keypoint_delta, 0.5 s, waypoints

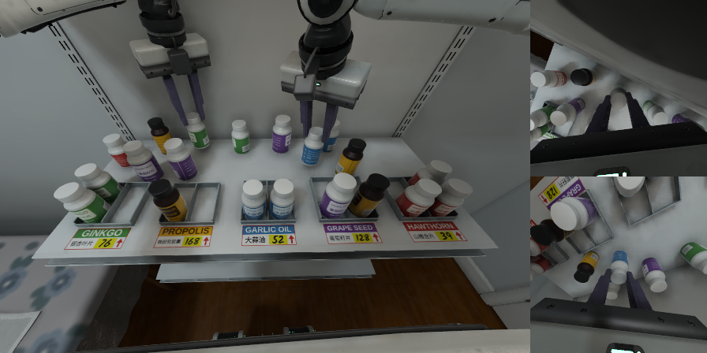R 121 239 353, 20 93 30, -83 0 56, 35. L -190 239 425, -7 99 10, 81 0 59, 35. Base. Head -3 48. Camera 350, 0 74 67, 100 0 0

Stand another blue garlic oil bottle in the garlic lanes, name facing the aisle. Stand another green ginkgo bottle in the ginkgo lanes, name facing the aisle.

R468493499502500456553500476 L544493419465501479526501514 B500500500 E500500
